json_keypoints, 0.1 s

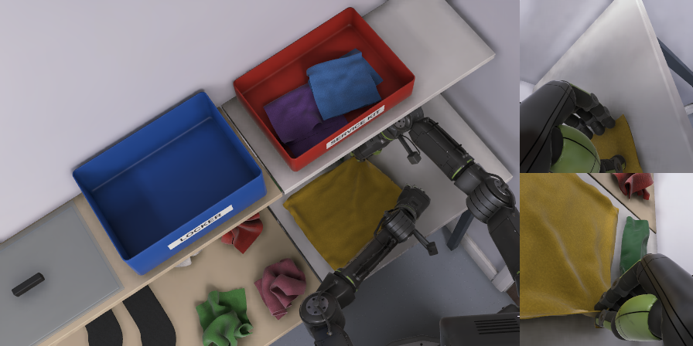R 648 -208 50, 13 -5 -99, 25 97 -2, 0, tips 13 43 125, 19 54 126, 3 50 126, -13 47 122, -28 49 110. L 460 -222 19, 23 0 -97, -26 96 -6, 32, tips 15 -23 124, 21 -70 126, 4 -70 125, -13 -71 122, -27 -73 109. Base. Camera 51 321 1932, 36 -13 -92, -55 -83 -10
{"right": {"points": [632.5, -201.1, 168.7, 645.5, -217.2, 50.0, 650.5, -197.8, 49.6], "thumb": [12.9, 43.3, 124.7], "index": [19.0, 54.1, 126.2], "middle": [2.7, 50.1, 126.3], "ring": [-12.5, 47.1, 122.0], "little": [-27.9, 49.0, 109.7]}, "left": {"points": [433.2, -222.0, 136.1, 453.6, -196.7, 17.7, 467.0, -246.6, 20.7], "thumb": [14.9, -23.3, 124.3], "index": [21.0, -70.1, 125.9], "middle": [3.9, -70.0, 125.4], "ring": [-12.6, -70.7, 121.7], "little": [-27.4, -72.9, 109.0]}, "base": [0.0, 0.0, 0.000]}

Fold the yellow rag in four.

{"right": {"points": [632.5, -201.0, 168.7, 645.5, -217.2, 50.1, 650.5, -197.8, 49.7], "thumb": [19.2, 74.5, 109.7], "index": [19.7, 34.1, 117.3], "middle": [5.3, 39.4, 120.5], "ring": [-12.5, 47.0, 122.0], "little": [-27.5, 49.8, 109.7]}, "left": {"points": [434.4, -222.0, 133.2, 454.7, -196.6, 14.8, 468.1, -246.5, 17.7], "thumb": [14.7, -23.4, 124.3], "index": [21.0, -70.0, 125.9], "middle": [4.4, -69.9, 125.3], "ring": [-12.5, -70.4, 121.7], "little": [-27.4, -73.1, 109.0]}, "base": [-0.1, 0.0, 0.000]}
